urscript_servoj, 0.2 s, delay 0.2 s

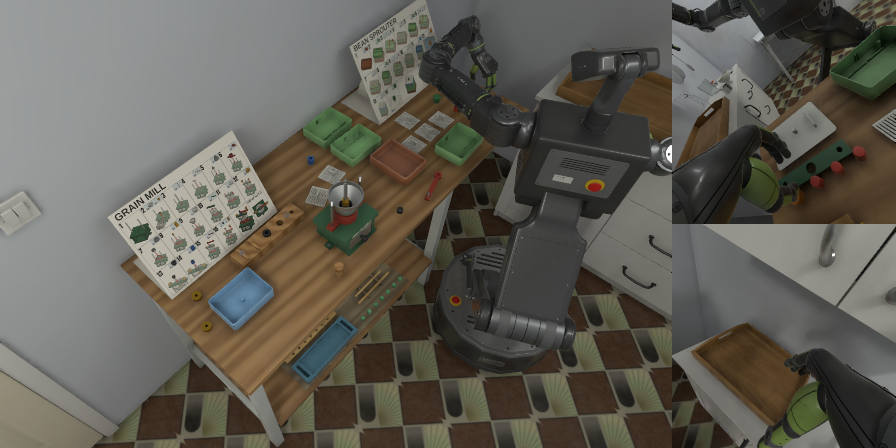R joints 125 73 -86 110 -87 87 -126, 435 -312 316, 4 25 -97, 98 -18 0, 96, tips 15 -12 123, 21 106 124, 4 106 125, -13 107 122, -28 104 102. L joints 91 52 -96 70 128 -91 -100, 477 295 61, 1 0 -100, 46 89 0, 35, tips 15 -22 124, 23 -72 125, 6 -72 125, -10 -40 66, -21 -39 60. Torso joints 337. Base. Camera -1117 360 1287, 56 18 -81, 29 -96 -1
servoj([2.1892, 1.2737, -1.5073, 1.9251, -1.5156, 1.5265, -2.1963]) # right
rq_move(0) # right
set_thumb([0.015, -0.012, 0.123]) # right
set_index([0.021, 0.106, 0.124]) # right
set_middle([0.004, 0.106, 0.125]) # right
set_ring([-0.013, 0.107, 0.122]) # right
set_little([-0.028, 0.104, 0.102]) # right
servoj([1.5820, 0.8996, -1.6671, 1.2251, 2.2410, -1.5932, -1.7457]) # left
rq_move(163) # left
set_thumb([0.015, -0.022, 0.124]) # left
set_index([0.023, -0.072, 0.125]) # left
set_middle([0.006, -0.072, 0.125]) # left
set_ring([-0.010, -0.040, 0.066]) # left
set_little([-0.021, -0.039, 0.060]) # left
set_torso([0.337])
set_base([0.000, 0.000, 0.0000])

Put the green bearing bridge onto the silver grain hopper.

servoj([1.5238, 0.8946, -1.6643, 1.2176, 2.2220, -1.5523, -1.7764]) # left
rq_move(162) # left
set_little([-0.021, -0.038, 0.059]) # left
set_base([0.000, 0.000, -0.0001])
